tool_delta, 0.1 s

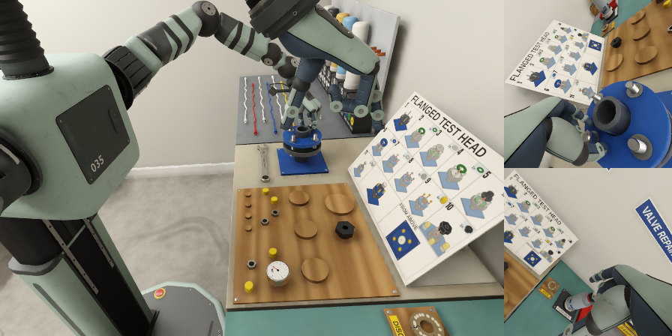R 80 146 277, -1 100 0, 99 1 -12, 61, tips 13 -11 103, 13 89 104, 5 37 62, -9 34 56. L 162 454 845, 0 100 -1, -72 1 70, 18, tips 12 -18 104, 12 -61 106, 5 -36 62, -8 -34 55. Base. Camera 573, -4 59 81, 100 6 0

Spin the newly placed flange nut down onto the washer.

R500500500500500500499t500500500i500499501m500500500r500500500 L493483500500500500499t500500500i500501500m500500500r500500500 B500500500
